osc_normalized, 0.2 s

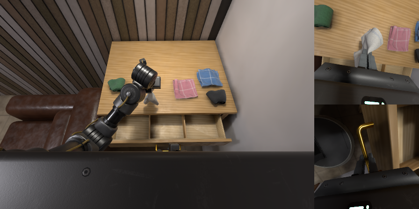R 251 -73 740, 33 14 -93, 94 -2 34, 12. L 526 34 996, 41 -5 -91, -3 -100 4, 2. Base. Head 0 62. Camera 115 -1 1578, 47 0 -88, 0 -100 0

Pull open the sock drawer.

[-0.032, -0.001, 0.000, 0.012, 0.017, -0.003, 1.00, 0.000, 0.000, 0.000, 0.000, 0.000, 0.000, 1.00, 0.000, 0.000, 0.000, 0.000, 0.000]
